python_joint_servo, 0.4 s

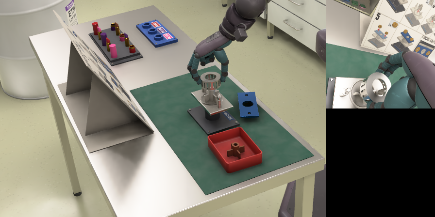R joints -5 19 0 110 -48 27 73, 555 0 138, 0 0 -100, 88 -47 0, 49, tips 15 13 124, 24 77 125, 6 77 125, -10 42 56, -22 42 51. Torso joints 671. Base. Camera 1104 1179 903, -27 -79 -55, -92 38 -10
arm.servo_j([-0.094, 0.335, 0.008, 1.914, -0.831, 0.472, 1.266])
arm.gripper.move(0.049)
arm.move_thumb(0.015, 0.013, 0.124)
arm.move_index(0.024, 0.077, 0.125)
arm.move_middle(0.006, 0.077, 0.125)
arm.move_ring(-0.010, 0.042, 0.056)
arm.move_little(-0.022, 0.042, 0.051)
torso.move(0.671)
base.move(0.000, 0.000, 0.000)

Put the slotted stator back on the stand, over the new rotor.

arm.servo_j([-0.133, 0.381, -0.038, 1.931, -0.902, 0.422, 1.356])
arm.gripper.move(0.034)
arm.move_thumb(0.016, 0.036, 0.120)
arm.move_index(0.023, 0.066, 0.123)
arm.move_middle(0.006, 0.066, 0.122)
arm.move_ring(-0.011, 0.042, 0.056)
arm.move_little(-0.021, 0.042, 0.051)
